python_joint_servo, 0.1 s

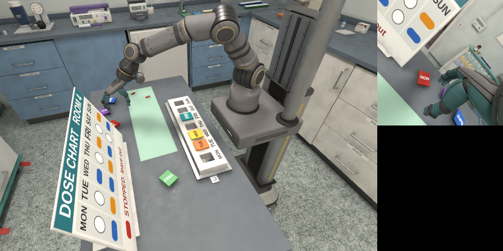R joints -24 32 -46 92 56 38 -53, 590 -59 67, 1 1 -100, 100 8 1, 62, tips 13 2 104, 18 76 105, 4 77 105. Torso joints 496. Base. Camera 523 641 536, -22 -71 -67, -95 32 -2
arm.servo_j([-0.422, 0.550, -0.802, 1.609, 0.984, 0.665, -0.919])
arm.gripper.move(0.062)
arm.move_thumb(0.013, 0.002, 0.104)
arm.move_index(0.018, 0.076, 0.105)
arm.move_middle(0.004, 0.077, 0.105)
torso.move(0.496)
base.move(0.000, 0.000, 0.000)

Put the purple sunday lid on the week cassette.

arm.servo_j([-0.188, 0.763, -0.740, 1.276, 1.050, 0.807, -0.924])
arm.gripper.move(0.063)
arm.move_thumb(0.013, 0.001, 0.105)
